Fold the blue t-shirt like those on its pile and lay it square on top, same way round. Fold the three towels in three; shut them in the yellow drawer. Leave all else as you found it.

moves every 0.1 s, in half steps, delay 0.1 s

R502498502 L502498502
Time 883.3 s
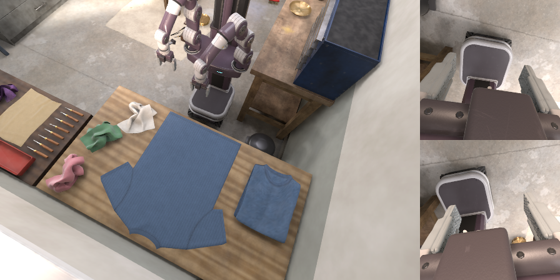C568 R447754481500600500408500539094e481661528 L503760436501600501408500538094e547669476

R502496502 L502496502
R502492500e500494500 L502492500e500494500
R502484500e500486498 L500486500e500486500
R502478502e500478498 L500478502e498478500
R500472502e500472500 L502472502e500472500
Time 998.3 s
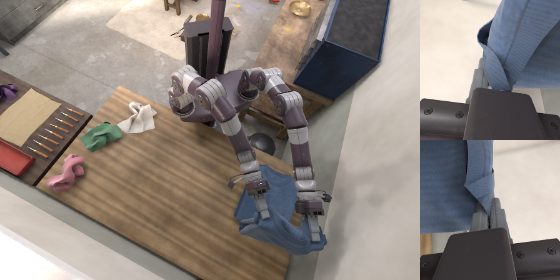C568 R563677246525507403501400493008e511637348 L604678228501507400500600507009e587651350

R500524504 L500524504
R502536508502500500500 L502536506502500500500
R501544512 L503542510
R505546518502502502500 L505544518504502500500
R507542522504502502500 L507540522504502500500
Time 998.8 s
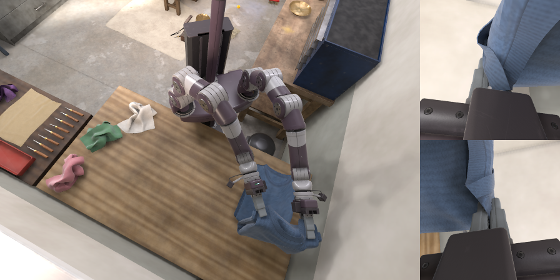C568 R564688249524509403502400492008e514641346 L605689231500509400500600509009e588654349

R510540531506502502500 L510540531506502500500
R512538537506502502500 L514538537506502498500
R514534539506502502500 L516536539506502498500
R514534539 L514534537506502500500
R514536537504500500500 L514536535506502500500
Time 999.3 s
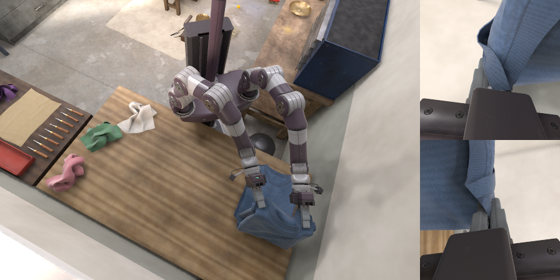C568 R568699258523514404503401487008e518644349 L609700240499514401501599514009e591653352

R512534535506502500500 L514536535506502500500
R514534537506502502500 L514534535506502500500
R514534539506500502500 L516534537506502500500
R514534539506500502500 L514534537506502500500
R514534537506502502500 L514534537506502498500
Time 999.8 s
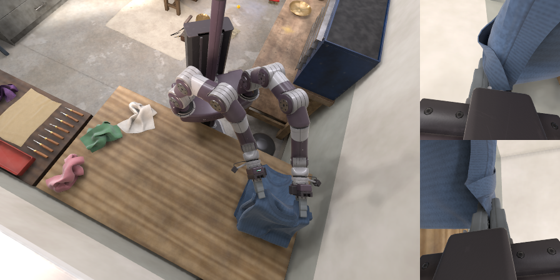C568 R572709268522520404504402481008e523647352 L613710250497520402500598520009e595653355

R514534537506502500500 L514534537506502498500
R512534537506502500500 L516534537506502500500
R512534537506502502500 L514534537506504500500
R514534539508502502500 L516532537506504498500
R514532539508502502500 L514534537508504498500
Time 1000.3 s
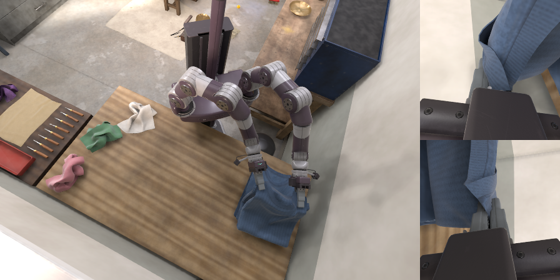C568 R577719278519526405505403475007e529651355 L618720260494525403502597525009e599655358

R514532537506502500500 L514534537508504498500
R514534537506502500500 L514534537508504498500
R514534537508502502500 L516534537508502500500
R512532537508502502500 L516532537506502500500
R512532537508502500500 L514532537506504498500
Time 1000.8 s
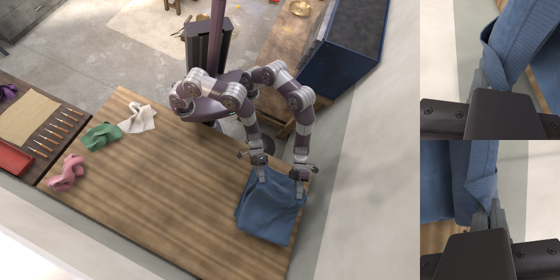C568 R581729288517532407506405469007e535655360 L623730270491532406503595531009e605657360

R512534537508502500500 L514534537508504498500
R512534537506502500500 L514534537508504498500
R514534537506504500500 L514534535508504498500
R512536537508504502500 L514534535506504498500
R512536537508502502500 L514534537506504498500
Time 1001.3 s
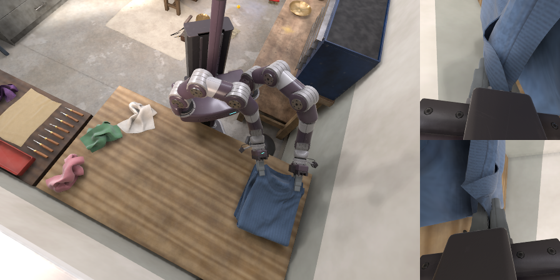C568 R586739298514538409506408462007e541661364 L627740280487538408505593537009e611660363

R512534537508502500500 L514536537508504498500
R512532537506502500500 L514534537508504498500
R512532537506502500500 L514530537506504498500
R510526531506502500500 L512526531504504498500
R507516520 L507518520502504500500
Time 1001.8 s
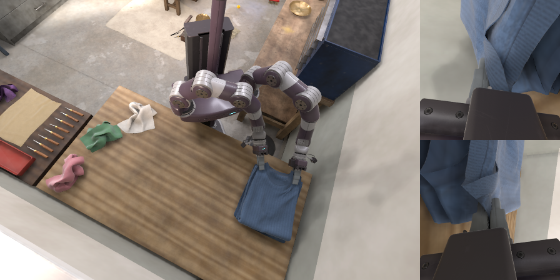C568 R590749307512543411506410457007e546667369 L631750290484543411508590542009e617664366

R501508512 L501508510502502500500
hold
L498496502500500498497
L498496502500500500497
L500498502500498500497
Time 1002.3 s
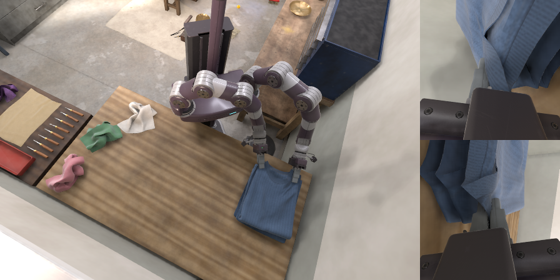C568 R590750309512543411505410457007e546668370 L631751291483543412508590543009e618665366

hold
hold
hold
R504504502 L504502502
R508508502 L508508502
R506506502 L506506502500500500497
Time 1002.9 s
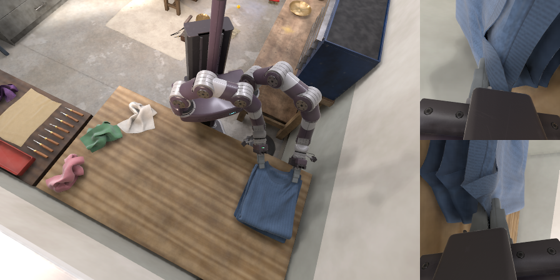C568 R591751309512544411506410457007e547669370 L632752291483543411508590543009e618666366

L502500502500500500497
hold
hold
hold
hold
